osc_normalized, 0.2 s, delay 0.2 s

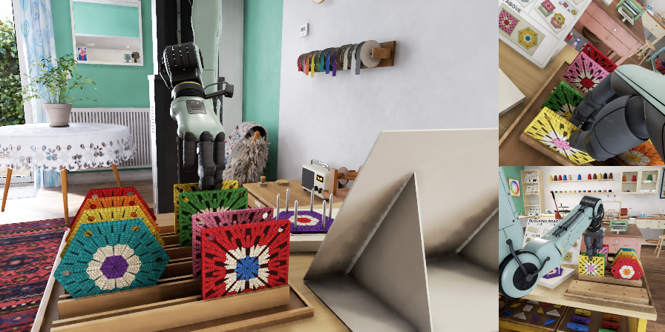R 550 -199 133, 0 0 -100, 99 -16 0, 1, tips 19 45 149, 31 65 151, 8 66 149, -13 49 73. Camera 1164 -453 304, -85 48 -20, 49 87 2

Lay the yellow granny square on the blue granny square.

[-0.004, 0.005, 0.060, 0.000, 0.000, 0.000, 1.00, 0.000, 0.000, 0.000, 0.000, 0.000, 0.000, 0.000, 0.000, 0.000, 0.000, 0.003, -0.009]
